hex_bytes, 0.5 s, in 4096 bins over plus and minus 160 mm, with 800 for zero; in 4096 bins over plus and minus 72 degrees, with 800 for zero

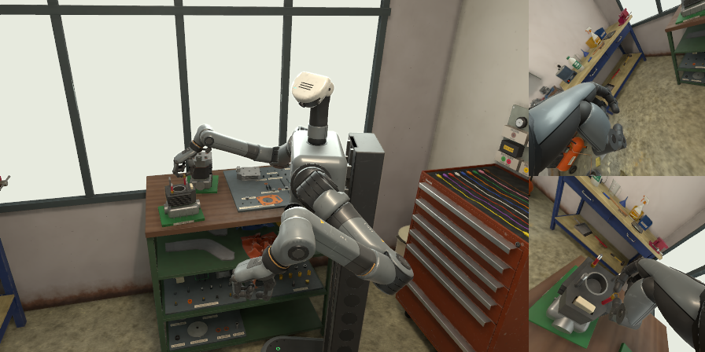R -353 781 1633, -4 100 2, -95 -4 -31, 2, tips 17 33 108, 25 58 110, 6 43 74, -13 40 66. L -19 672 739, 0 100 0, 97 0 -25, 10, tips 18 -28 107, 26 -65 109, 6 -44 75, -13 -40 67. Camera 957, 1 43 90, 100 -2 0

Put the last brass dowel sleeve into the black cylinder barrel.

80480B8168018007FEFFF8118597C77FD7817B48008017E68027F67E3800801800800800800E48800800800800800800800800800800800800
